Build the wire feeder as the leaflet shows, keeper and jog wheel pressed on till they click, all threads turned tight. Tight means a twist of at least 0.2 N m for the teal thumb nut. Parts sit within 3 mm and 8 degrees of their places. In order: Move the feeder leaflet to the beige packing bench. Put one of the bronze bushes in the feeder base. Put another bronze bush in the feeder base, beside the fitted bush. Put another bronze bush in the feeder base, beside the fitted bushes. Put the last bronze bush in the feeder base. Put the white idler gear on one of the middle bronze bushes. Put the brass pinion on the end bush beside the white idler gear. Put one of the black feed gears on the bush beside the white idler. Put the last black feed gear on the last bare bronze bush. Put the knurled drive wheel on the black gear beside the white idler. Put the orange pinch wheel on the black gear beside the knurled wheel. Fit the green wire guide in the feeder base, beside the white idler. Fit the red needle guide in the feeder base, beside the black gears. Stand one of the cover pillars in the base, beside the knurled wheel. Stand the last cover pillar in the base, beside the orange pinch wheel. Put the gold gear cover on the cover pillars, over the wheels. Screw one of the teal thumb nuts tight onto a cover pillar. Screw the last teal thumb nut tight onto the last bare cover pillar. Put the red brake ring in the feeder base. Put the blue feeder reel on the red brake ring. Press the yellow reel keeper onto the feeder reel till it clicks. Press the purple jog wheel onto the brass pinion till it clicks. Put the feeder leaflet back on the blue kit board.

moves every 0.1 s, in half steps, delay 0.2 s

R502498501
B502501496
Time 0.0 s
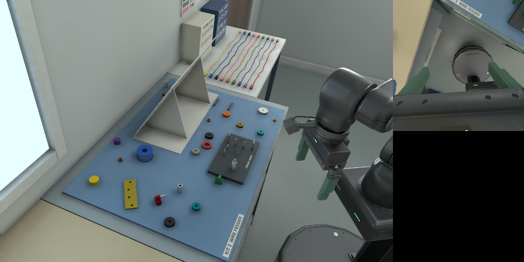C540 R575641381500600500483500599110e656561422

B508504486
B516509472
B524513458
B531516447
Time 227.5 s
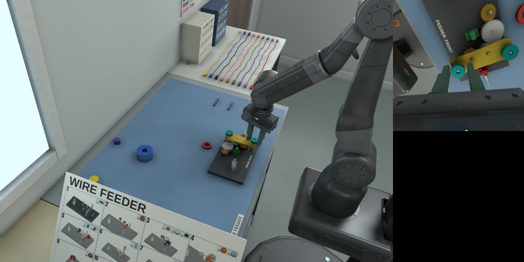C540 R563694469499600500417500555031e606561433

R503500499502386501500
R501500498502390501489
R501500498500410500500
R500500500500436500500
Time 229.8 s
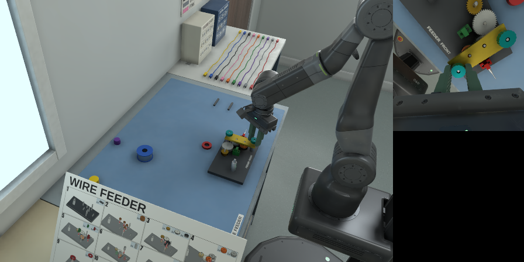C540 R564694469500600500450500587025e606561433

R497500501499614502500
R497500501499612502500
R497500501497612501500
R497500501497614501500
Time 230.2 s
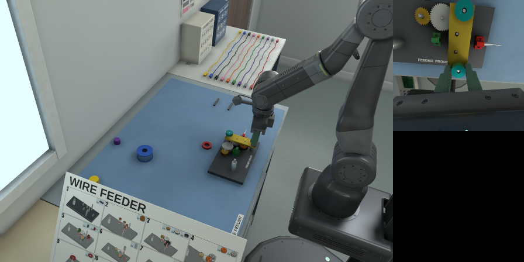C540 R564694469499600500532500595025e606561433

R499500502499614502500
R499500502500614500500
R499500502500614500500
R499500502500614500500
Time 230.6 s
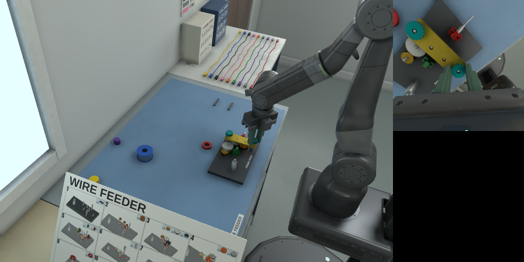C540 R564694469500600500592500539025e606561433

R499500502500612500500
R499500502500612500500
R499500502500614500500
R501500503500614500500
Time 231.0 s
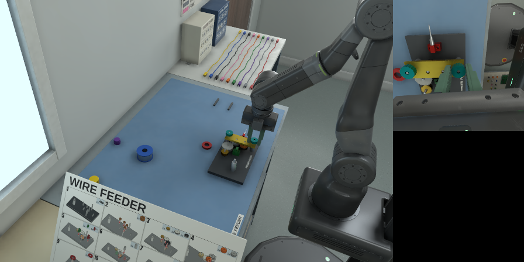C540 R563694469500600500590500457025e605561433

R501500503500612500500
R502500501500610500510
R502500501500590500507
R502500501500560500500
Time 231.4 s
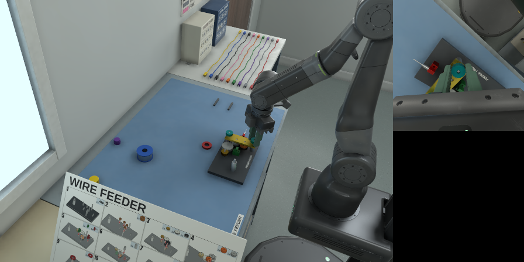C540 R563694469500600500527500404025e605561433

R502500501500512500500
R500500500500464500500
R500500500500424500500
R501498498502398501500
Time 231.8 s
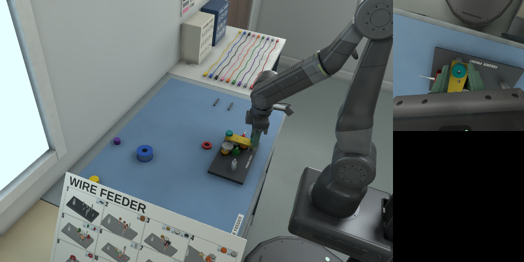C540 R563694469500600500499500400032e605561433

R501498498502388501500
R501500498500386500500
R500500500501386498500
R500500500501386498500
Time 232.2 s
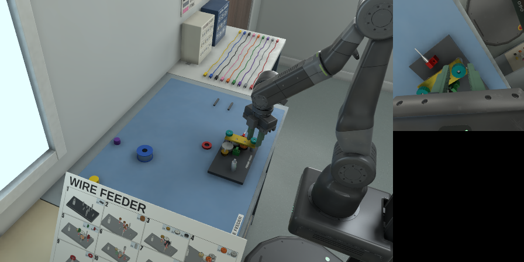C540 R563694469499600500567501426032e606561433

R500500500500386500500
R500500500500386500500
R502498501500386500500
R503498499500386500500
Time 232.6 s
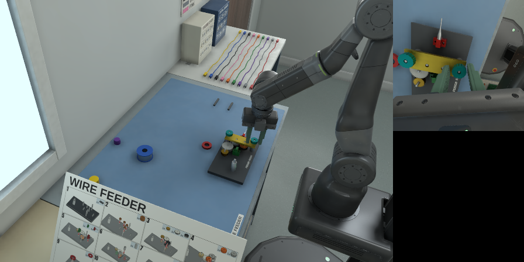C540 R563694469500600500600500502032e605561433

R501500498500388500500
R501500498500388500500
R500500500502386501500
R500500500502386501500
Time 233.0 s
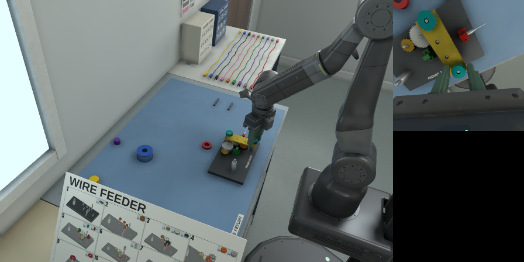C540 R563694469499600500565501576032e606561433

R500500500501386498500
R500498500501386498500
R501498498502386501500
R503500499502386501500
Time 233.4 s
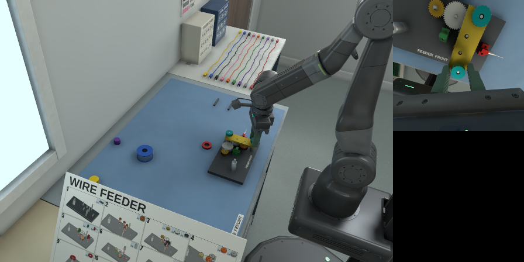C540 R563694469500600500485500599032e605561433

R502500501500386500500
R500500500500386500500
R500500500500388500500
R501500498503388499500
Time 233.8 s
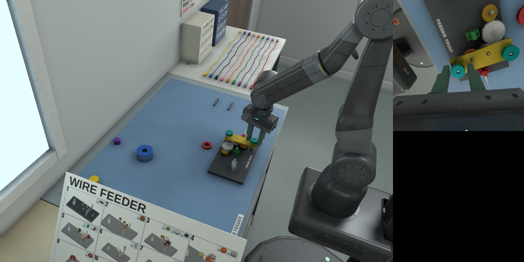C540 R563694469500600499416500554032e605561433

R500498500502386501500
R501498498500390500488
R502500501500410500500
R500500500500436500500
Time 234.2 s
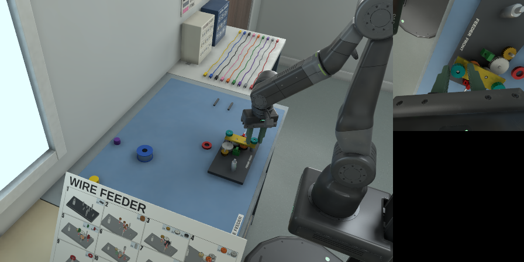C540 R563694469500600500404500472032e605561433

R500500500500466500500
hold
hold
R501500498500500500495
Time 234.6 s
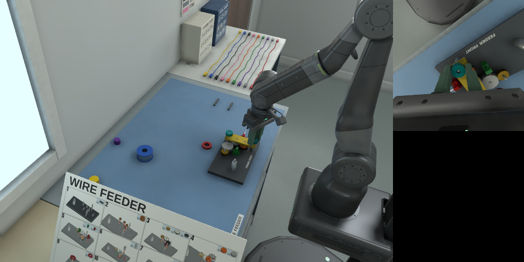C540 R563694469500600500422500437025e605561433

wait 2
R501500498500524500500
R501500498500550500500
R501500498500580500500
R501500498500602500500
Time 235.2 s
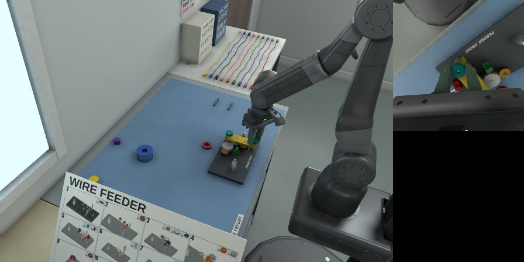C540 R563694469500600500412500452025e605561433

R501500498500612500500
R499500497500614500500
R499500497500614500500
R498500499499614502500
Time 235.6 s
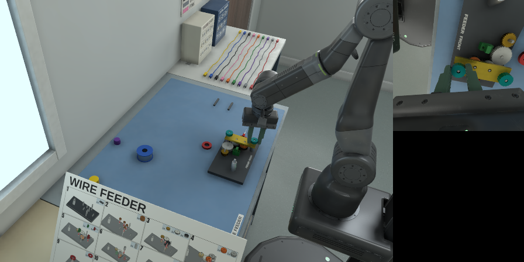C540 R564694469500600500404500529025e605561433

R498500499499614502500
R498500499499614502500
R498500499499616502500
R498500499499616502500
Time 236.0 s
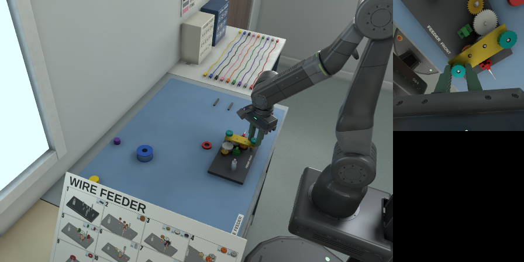C540 R564694469500600500449500586025e605561433

R497500501497614501500
R497500501497614501500
R497500501500614500500
R497500501500614500500
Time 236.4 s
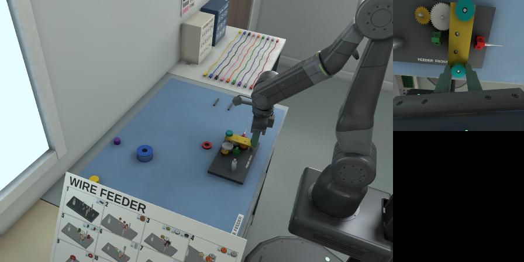C540 R564694469500600500532500595025e606561433

R497500501500614500500
R499500502499614502500
R499500502499614502500
R499500502500614500500
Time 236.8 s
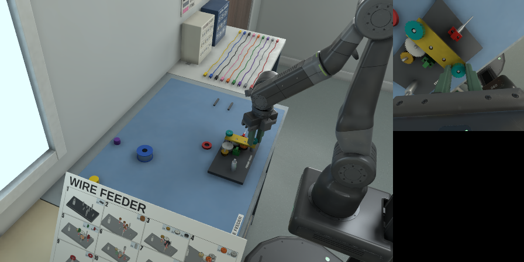C540 R564694469500600500592500539025e605561433

R499500502500614500500
R499500502500614500500
R501500503500614500500
R501500503500612500500
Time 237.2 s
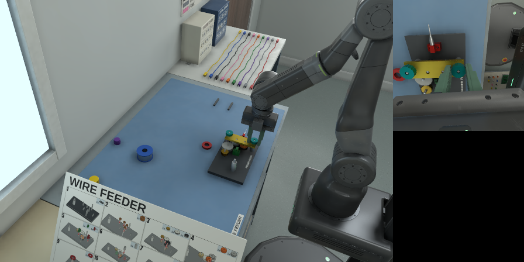C540 R563694469500600500585500447025e605561433

R501500503500614500500
R502500501500610500510
R502500501500590500507
R502500501500560500500
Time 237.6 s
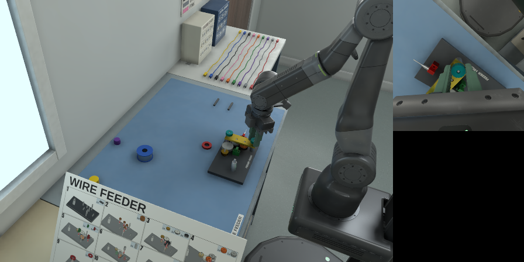C540 R563694469500600500526500404025e605561433

R502500501500512500500
R500498500500464500500
R500498500500424500500
R500500500500398500500
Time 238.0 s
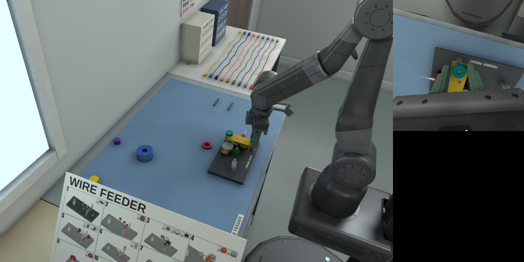C540 R564695469500600500498500400032e605561433

R501500498500388500500
R501500498500386500500
R501500498502386501500
R500500500502386501500
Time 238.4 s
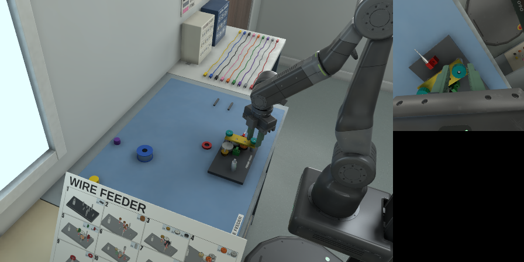C540 R563694469500600500567500426032e605561433

R500498500500386500500
R500498500500386500500
R500500500501388498500
R500500500501388498500
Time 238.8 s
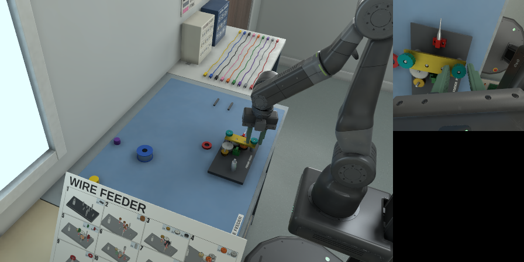C540 R563694469499600500600501501032e605561433

R500500500500386500500
R503500499500386500500
R503500499500386500500
R501498498502386501500
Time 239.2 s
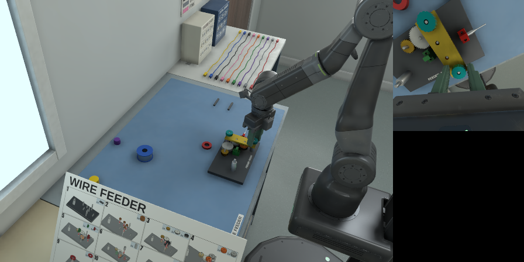C540 R563695469499600500565501576032e605561434

R500498500502388501500
R500500500501388498500
R500500500501386498500
R501500498500386500500
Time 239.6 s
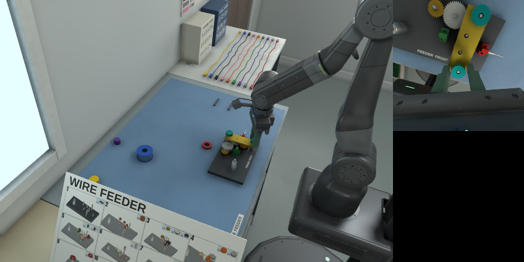C540 R563694469500600500476500597032e605561433

R501500498500386500500
R502500501502386501500
R500498500502386501500
R501498498500388500500
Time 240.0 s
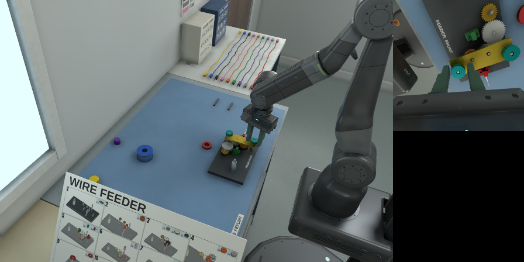C540 R563695469500600500416500555032e605561434

R500500500500388500500
R502500501500390500488
R500500500502410501500
R501500498502440501500
